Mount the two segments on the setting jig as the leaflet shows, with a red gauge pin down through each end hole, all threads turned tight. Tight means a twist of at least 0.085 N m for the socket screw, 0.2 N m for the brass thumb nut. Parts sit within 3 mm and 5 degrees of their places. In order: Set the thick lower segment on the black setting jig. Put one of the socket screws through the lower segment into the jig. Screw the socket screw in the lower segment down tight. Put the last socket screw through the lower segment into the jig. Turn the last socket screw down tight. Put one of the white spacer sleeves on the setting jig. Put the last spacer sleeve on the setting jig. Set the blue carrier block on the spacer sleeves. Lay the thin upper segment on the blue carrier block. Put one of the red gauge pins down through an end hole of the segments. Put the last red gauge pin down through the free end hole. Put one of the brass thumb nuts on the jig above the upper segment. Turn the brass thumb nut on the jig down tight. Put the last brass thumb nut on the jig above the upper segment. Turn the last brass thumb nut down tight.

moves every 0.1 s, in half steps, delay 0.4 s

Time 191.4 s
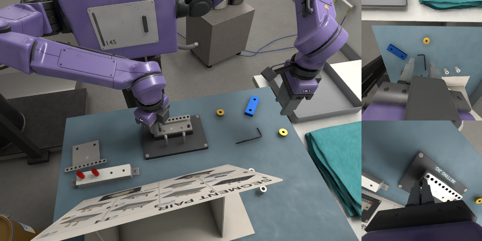C554 R476651346500600500571500570008e398567353 L568630351500600500501500400038e566553432

R502498498498650500500
R502498498498650500500e539452548
R502498498500640500500
R500498498500600500500e536466543
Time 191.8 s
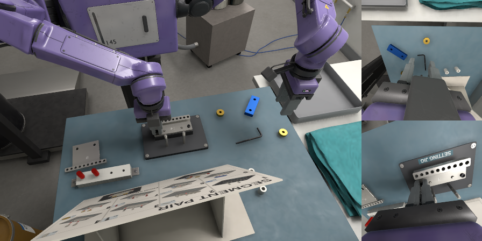C554 R477651346500600501597500477008e403557360 L568630351500600500501500400038e566553432

R500498498500544500510
R500498498498470500506
R500498498498410500500e477524469
R498500500498374500500
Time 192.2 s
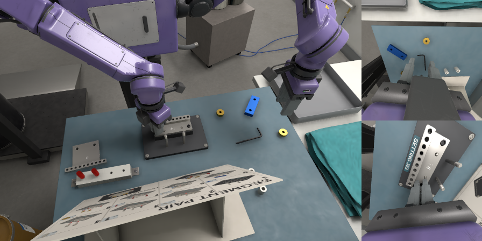C554 R477651346501600501555500416008e410550367 L568630351500600500501500400038e566553432

R498500500500360500500e459546450
R498500500500358500500
R500500500500358500500e464554453
R500500500500358500500
